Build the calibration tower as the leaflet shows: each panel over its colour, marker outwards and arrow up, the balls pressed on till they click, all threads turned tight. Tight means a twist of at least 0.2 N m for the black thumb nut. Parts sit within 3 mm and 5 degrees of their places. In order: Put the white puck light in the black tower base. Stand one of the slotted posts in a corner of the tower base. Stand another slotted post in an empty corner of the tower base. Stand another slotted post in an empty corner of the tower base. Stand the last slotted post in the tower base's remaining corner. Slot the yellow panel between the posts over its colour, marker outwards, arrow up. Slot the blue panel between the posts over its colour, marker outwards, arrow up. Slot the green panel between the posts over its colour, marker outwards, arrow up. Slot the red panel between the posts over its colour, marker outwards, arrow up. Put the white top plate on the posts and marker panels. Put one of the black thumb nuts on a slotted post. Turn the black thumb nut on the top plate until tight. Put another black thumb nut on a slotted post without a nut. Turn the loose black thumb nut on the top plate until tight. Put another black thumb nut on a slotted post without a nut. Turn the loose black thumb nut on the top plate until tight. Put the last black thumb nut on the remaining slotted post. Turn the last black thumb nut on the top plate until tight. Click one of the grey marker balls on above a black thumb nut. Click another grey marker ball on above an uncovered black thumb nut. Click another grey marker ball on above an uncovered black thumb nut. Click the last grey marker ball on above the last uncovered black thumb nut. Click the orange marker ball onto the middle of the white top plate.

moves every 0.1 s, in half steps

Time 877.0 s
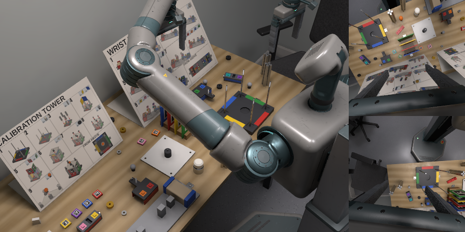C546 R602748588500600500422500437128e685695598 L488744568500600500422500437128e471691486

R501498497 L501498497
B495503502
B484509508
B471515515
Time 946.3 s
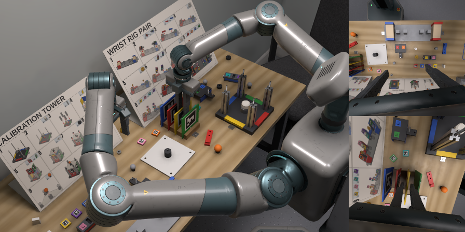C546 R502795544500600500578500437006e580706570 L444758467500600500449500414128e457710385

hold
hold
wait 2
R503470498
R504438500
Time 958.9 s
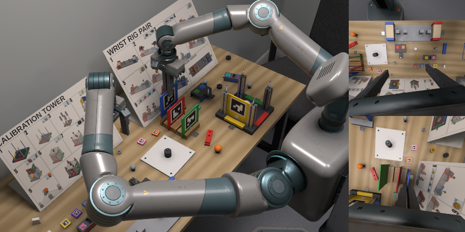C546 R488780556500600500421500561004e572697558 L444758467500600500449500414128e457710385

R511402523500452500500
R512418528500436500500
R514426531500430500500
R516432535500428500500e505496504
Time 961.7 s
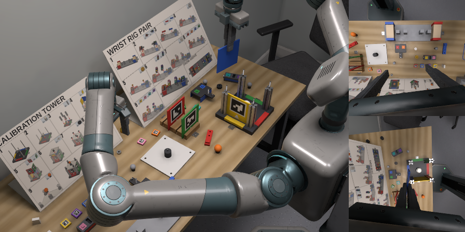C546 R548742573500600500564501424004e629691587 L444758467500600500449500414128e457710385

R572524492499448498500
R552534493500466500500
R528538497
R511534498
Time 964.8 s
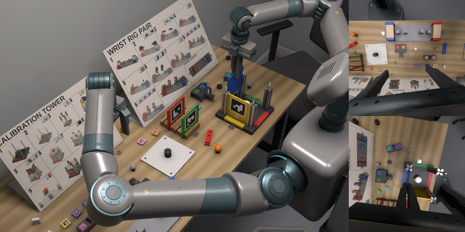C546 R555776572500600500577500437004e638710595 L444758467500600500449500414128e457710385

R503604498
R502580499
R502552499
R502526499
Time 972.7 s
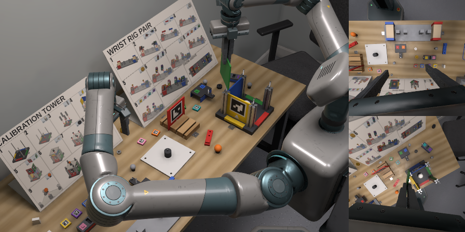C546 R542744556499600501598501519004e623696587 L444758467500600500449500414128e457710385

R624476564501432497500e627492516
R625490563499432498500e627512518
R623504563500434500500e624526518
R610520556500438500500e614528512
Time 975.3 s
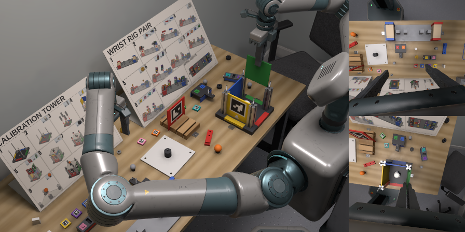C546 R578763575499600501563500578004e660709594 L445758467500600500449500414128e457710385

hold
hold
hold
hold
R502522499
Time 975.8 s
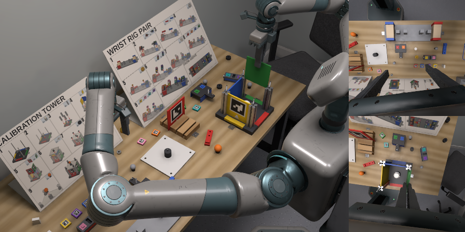C546 R577764575499600501563500578004e660710594 L445758467500600500449500414128e457710385

R502548499
R502582499
R502602499e500548512
R502610499e500550512
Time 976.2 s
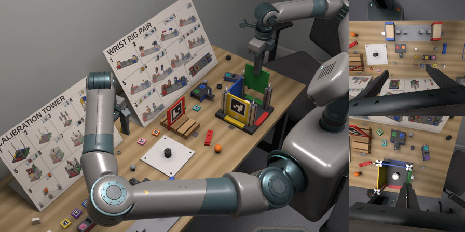C546 R577776575500600501563500578004e660715595 L445758467500600500449500414128e457710385

R502604499e499548510
R502580499498500501500e500538507
R502552499
R503524498
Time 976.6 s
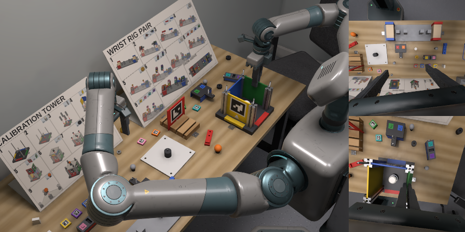C546 R577791575499600500563500578004e660722597 L445758467500600500449500414128e457710385

hold
hold
hold
R502502499500500500514
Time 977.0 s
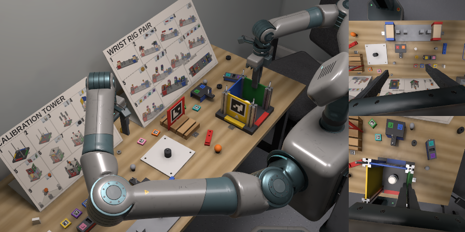C546 R577791575499600500563500578004e660722597 L445758467500600500449500414128e457710385

R502500499
hold
R502496499
hold
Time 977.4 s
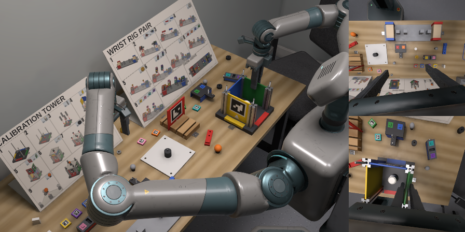C546 R577792575499600500563500578018e660722597 L445758467500600500449500414128e457710385

hold
hold
hold
R501470497
R495442496500504500500
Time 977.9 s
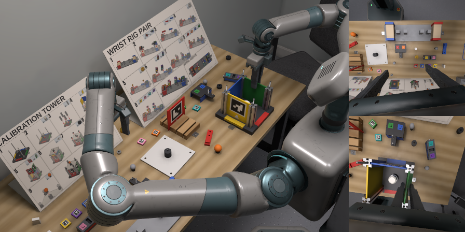C546 R577791575499600500563500578018e660722597 L445758467500600500449500414128e457710385

R475412489500522500500
R449402481500542500503
R417410472500558500500e407436492
R394430465500566500500e381436487
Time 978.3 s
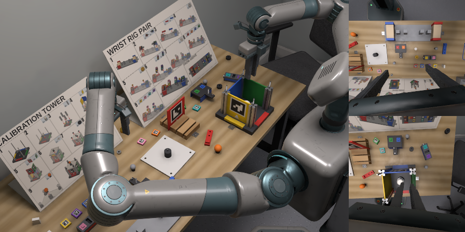C546 R570776573499600500577501564021e652714596 L445757467500600500449500414128e457710385

R377454461500568500500e367446483
R371474458500570500503e361456477
R368488457500570500500e360466471
R368496457500570500500e361476465
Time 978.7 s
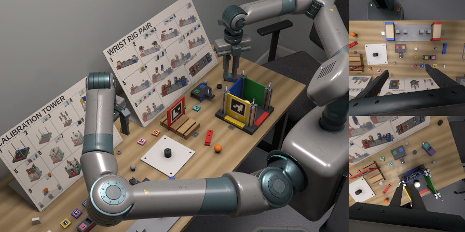C546 R546770565500600500597500524024e630705592 L444758467500600500449500414128e457710385

R366502458501568502500e363484460
R368508457501568502500e366490453
R368512457501568502500e369494447
R368514457501570502500e370498440
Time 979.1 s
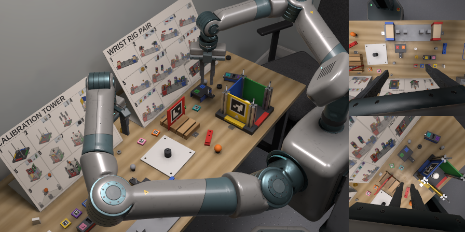C546 R526771559501600500599499489024e607702584 L444758467500600500449500414128e457710385

R368516457501570502500e371506434
R369520459501568502500e377510429
R381526463502564503500
R398532469502556503500
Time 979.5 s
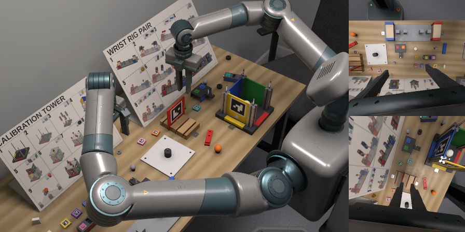C546 R503774552501600500587499451024e585703573 L444758467500600500449500414128e457710385

R435538480502538503500
R469540490
R493534500
R501526502
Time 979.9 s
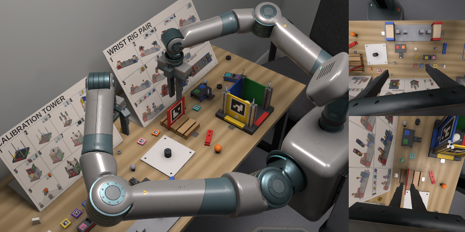C546 R495781549500600501578500437024e578707568 L444758467500600500449500414128e457710385

R503516501
R503510498
hold
hold
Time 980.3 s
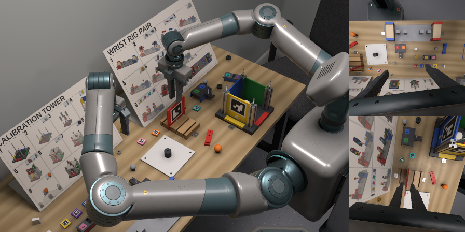C546 R495783549500600501578500437024e578708569 L444758467500600500449500414128e457710385

R503500501
hold
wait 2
R503514501498500501500
R503532501e494518501
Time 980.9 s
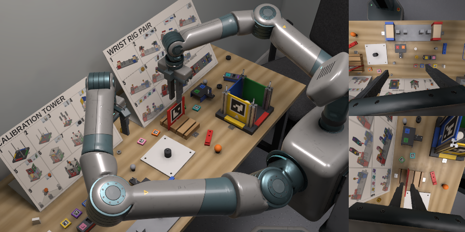C546 R495785549500600500578500437024e578709569 L444758467500600500449500414128e457710385

R501548502
R501550502
R502542499
R503530498
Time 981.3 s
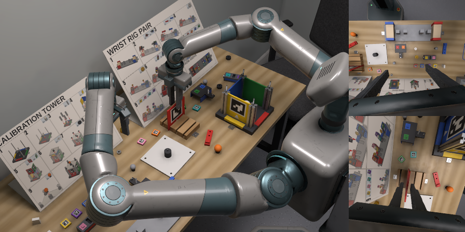C546 R494793549500600500578500437024e577713570 L444758467500600500449500414128e457710385

R503518498
R504510500
hold
R503500501
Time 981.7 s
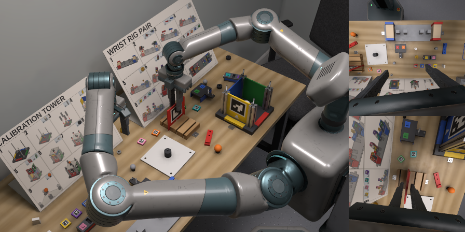C546 R495795549500600500578500437024e577714570 L444758467500600500449500414128e457710385

hold
hold
R502498499500500500476
hold
hold
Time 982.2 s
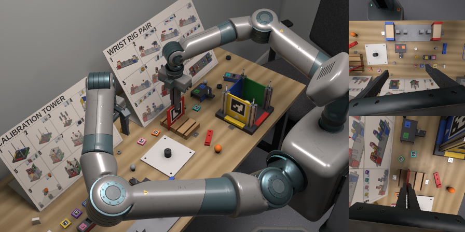C546 R494795549500600500578500437005e577714570 L444758467500600500449500414128e457710385

hold
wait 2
R503472501
R505446501
R516412504e514454496
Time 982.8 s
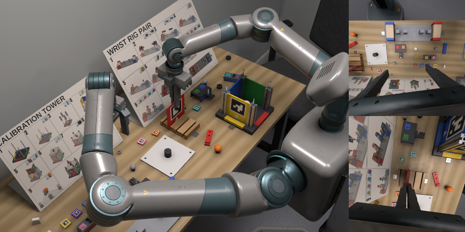C546 R495790549500600500578500437004e577713570 L444758467500600500449500414128e457710385

R530396508e529440502
R549386513e546434510
R567386519e557438518
R576390523e566442522
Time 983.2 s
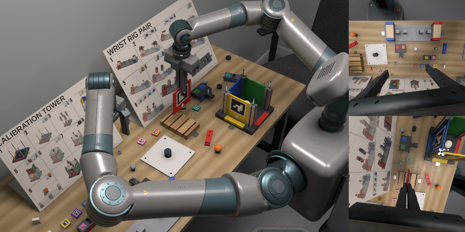C546 R502772552499600500578501437004e584702572 L444758467500600500449500414128e457710385

R581394524e571446523
R587400521e574450524
R594406519e580452522
R604416515e588456523
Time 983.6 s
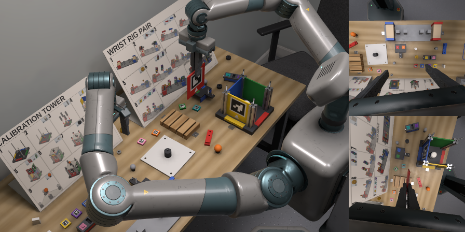C546 R517755555499600500578501437004e598692576 L444758467500600500449500414128e457710385

R613424510e593464524
R620438506e600470525
R625450503e603478525
R629462498e607486525
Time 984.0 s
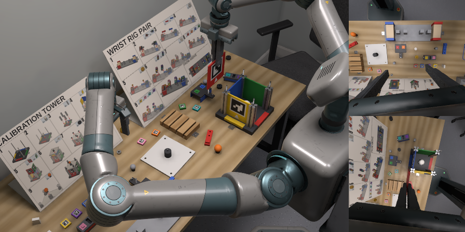C546 R536745557499600500578501437004e616686580 L444758467500600500449500414128e457710385

R632472492e609492524
R634482491e612498520
R635490488e613504519
R636496487e614510516
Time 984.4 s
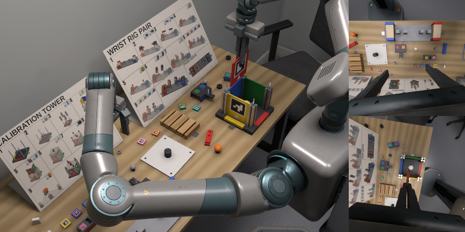C546 R558742555499600500578501437004e636685584 L444758467500600500449500414128e457710385

R634502486e612516513
R622510486e604522511
R602520489e587526509
R568532493e554526510
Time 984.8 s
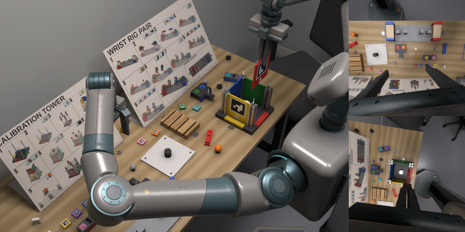C546 R577744553499600500578501437004e654688586 L445758467500600500449500414128e457710385

R535538496e525524511
R512536497e505518509
R503526498
R502516499
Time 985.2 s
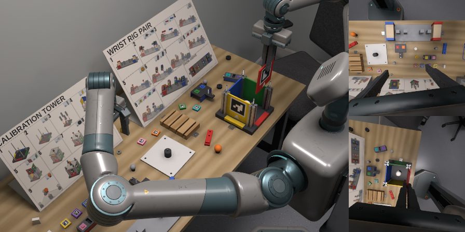C546 R580750553500600500578500437004e657691587 L444758467500600500449500414128e457710385

hold
R504504500
R502502499
hold
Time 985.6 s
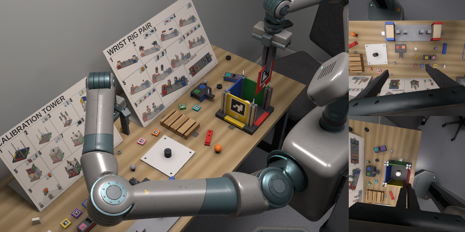C546 R580751553500600500578500437004e657691587 L445758467500600500449500414128e457710385

R502500499
hold
hold
R503520498
R503540498
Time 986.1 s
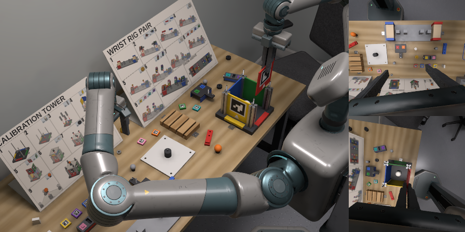C546 R580752553500600500578500437004e657692587 L445758467500600500449500414128e457710385

R502550499498498501500
R502546499
R502534499
R502522499
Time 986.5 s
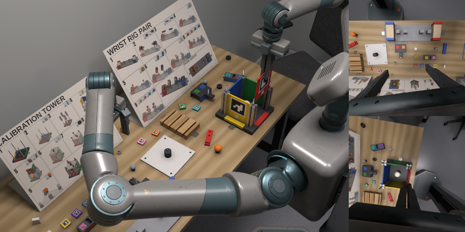C546 R580760553500600499578500438004e657696589 L445758467500600500449500414128e457710385

R503514498
R503514498
R502514499
R502514499e496500500
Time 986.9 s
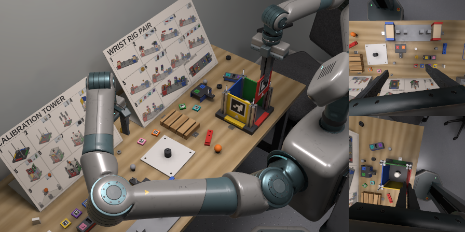C546 R580763553500600499578500438004e657698590 L445758467500600500449500414128e457710385

Re497498499
hold
hold
hold
R503522501
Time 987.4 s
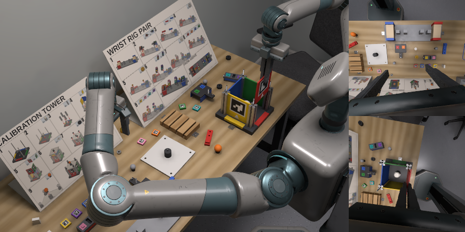C546 R580764553500600499578500438004e657697590 L445758467500600500449500414128e457710385

R502550499
R502582499
R502602499
R503608501e483552519
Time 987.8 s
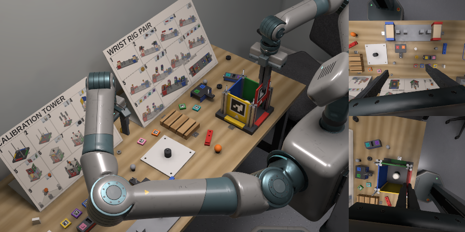C546 R580776553500600499578500438004e655703592 L444758467500600500449500414128e457710385

R503604498
R503580498
R503552498
R502524499
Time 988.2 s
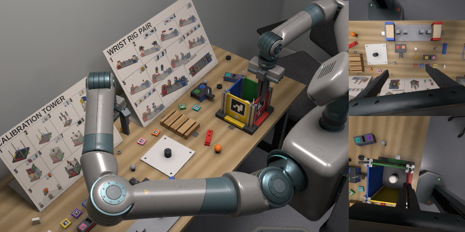C546 R580790553500600499578500438004e653710595 L445758467500600500449500414128e457710385

hold
hold
R502502499
hold
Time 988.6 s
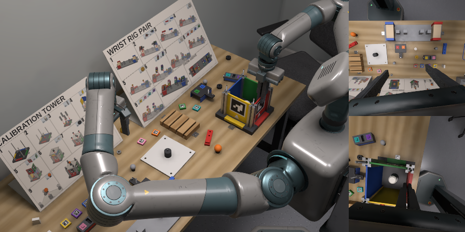C546 R580791553500600500578500438004e653711595 L445758467500600500449500414128e457710385

hold
R502500499500500500514
hold
hold
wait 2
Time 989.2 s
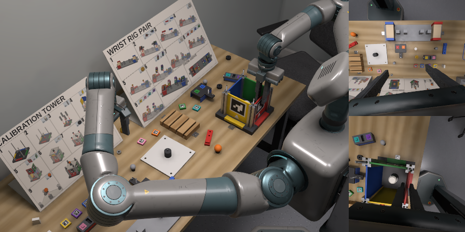C546 R580792553500600500578500438018e652711595 L445758467500600500449500414128e457710385

R502498499
hold
hold
hold
hold
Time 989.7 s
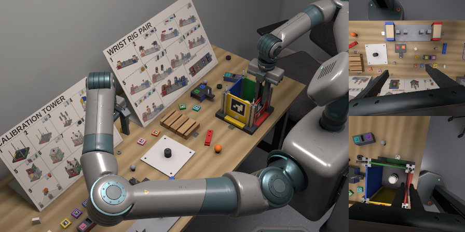C546 R580791553500600500578500438018e652711595 L445758467500600500449500414128e457710385

R502472499
R499444498500502500504
R489412493
R473394486500504500510e479436480
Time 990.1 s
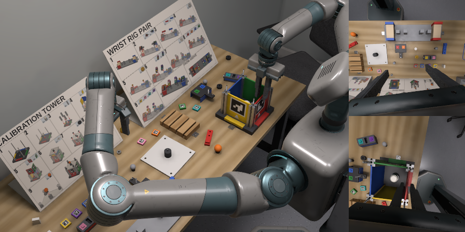C546 R579784552500600500578500437022e653707594 L445758467500600500449500414128e457710385

R449394472500506500500
R426406460500508500509
R405428449500508500500
R393450444500506500507e377450468
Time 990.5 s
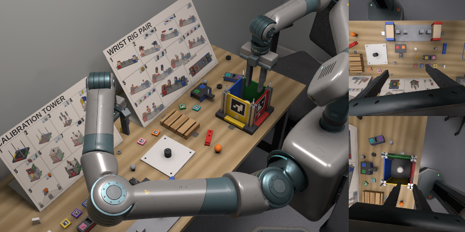C546 R568768547500600500575500434041e641695590 L445758467500600500449500414128e457710385

R386470440498506501500e369460463
R383484439498506501500
R382496437501508502500
R382506437501508502500
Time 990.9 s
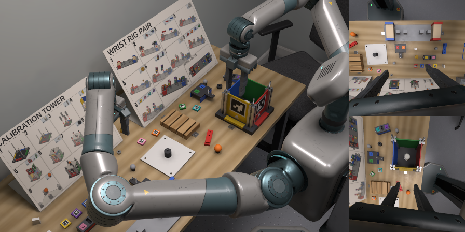C546 R548764537501600500573499431048e619689583 L444758467500600500449500414128e457710385

R383518439499508503500e373500449
R384526441499506503500
R387536441499508503500
R389544442
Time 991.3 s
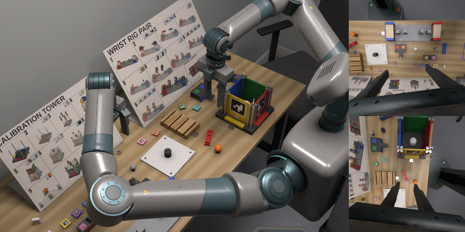C546 R528768527501600499570499428048e597690574 L444758467500600500449500414128e457710385

R390552444501508502500e387534441
R394558446501508502500e392538438
R394562446501508502500e397544435
R397566447499506503500e401554435
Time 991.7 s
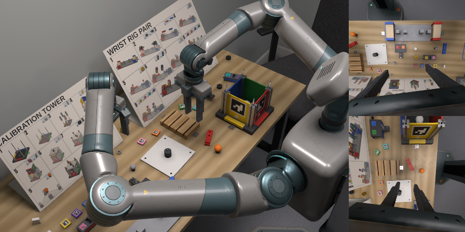C546 R509777517501600500566499425048e579696564 L444758467500600500449500414128e457710385

R399570450500506504500e405560433
R403574453500506504500e411564432
R415574457502508503500e422562434
R430572464e436558442
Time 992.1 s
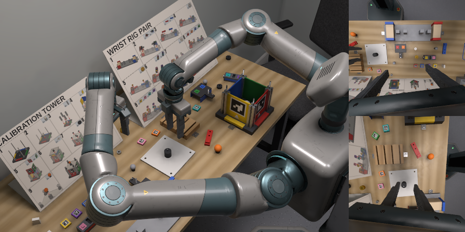C546 R494788509501600499564499423048e564705552 L444758467500600500449500414128e457710385

R456564477501504502500
R481554491
R495538499
R501526502
